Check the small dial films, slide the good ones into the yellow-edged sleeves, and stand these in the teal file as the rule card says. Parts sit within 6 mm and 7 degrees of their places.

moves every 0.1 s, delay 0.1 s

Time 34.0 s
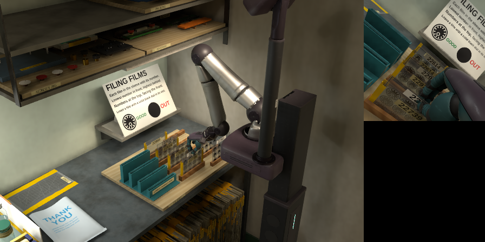C529 R510784686485598513421480558000t515541623i522551625m506550625r490543556l478542551e521656679

R502487501t500499500i501501500m500501500
R505477503t500497500i502503500m500503500
R519472514t500496500i501505500m500505500
R534472526499501500500t500490500i500511500m500513499r500499502l501498503
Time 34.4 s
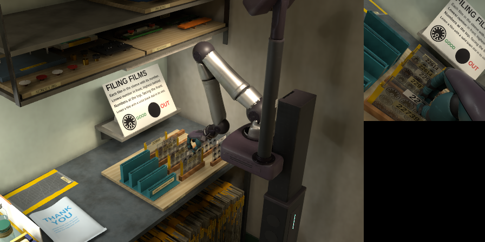C529 R512778687485598513421480558001t515538623i523554625m506553625r490543556l478542551e526648677

R547479536498503499500t500491501i501510500m500512500r500498506l500499503
R552486541498504498500t500494501i501506500m500508500r500499504l500499504
R554492542498505498500t500499501m500502501r500499503l500499502
R554497542498505498500r500500502l501498504
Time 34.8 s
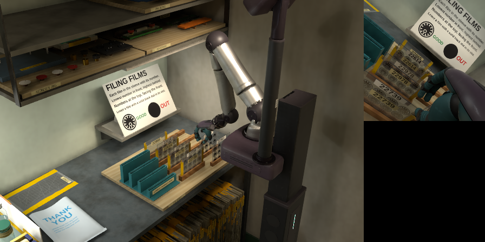C529 R527772699486598511423482561020t515529624i524563625m506564625r490541561l478541555e542641684

R554502541498504498500
R551508539r500500502l501499503
R540514530r500500502
R527517520i500500501r500500502l500500502
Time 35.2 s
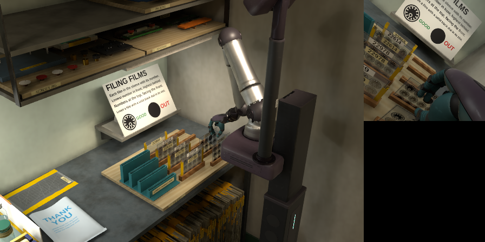C529 R545774713489599510425485564019t515530624i524563625m506564625r490541563l479539558e554643693

R514513510r500500502
hold
hold
Rr500500501l501500500
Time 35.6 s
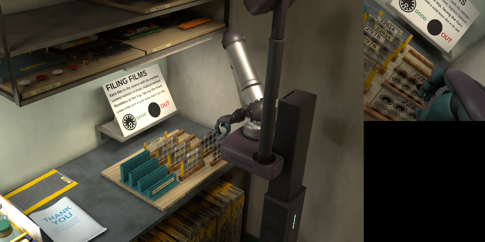C529 R550778717489599510425485564019t515530624i524563626m506564625r490541565l478539560e555647697

hold
R500500499
hold
R500504499t500505500i500494500m500495500
R499512499
R499518499t500505500i500493500m500495500
